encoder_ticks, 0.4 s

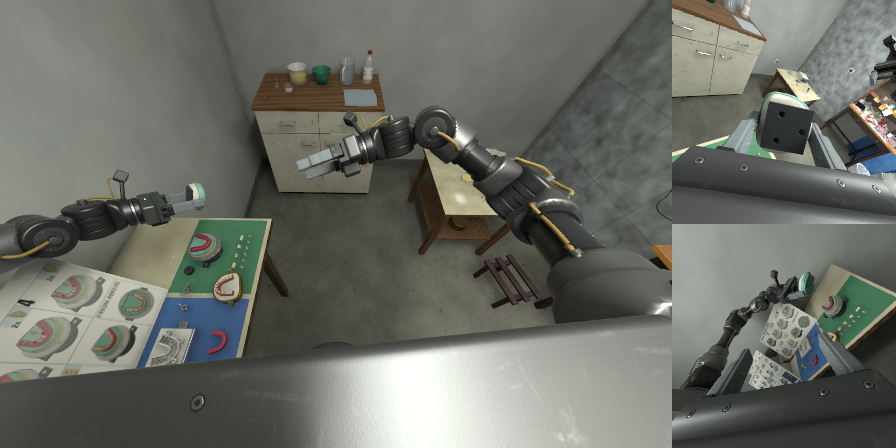R joints 62 28 -55 97 -51 24 -66, 514 23 373, -15 96 -24, 58 -11 -81, 92. L joints 68 72 -98 97 0 27 -92, 567 346 247, 52 -78 -34, -71 -62 33, 66. Torso joints 890. Base. Camera 121 -6 724, 56 -5 -83, -9 -100 0
2753,2362,1427,3148,1465,2317,1299,92,2826,2865,928,3147,2047,2356,1000,66,890,0,0,2048

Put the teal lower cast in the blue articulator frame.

2731,2191,1416,2867,1490,2403,1397,92,2717,2764,944,3196,2361,2344,867,56,889,0,0,2048
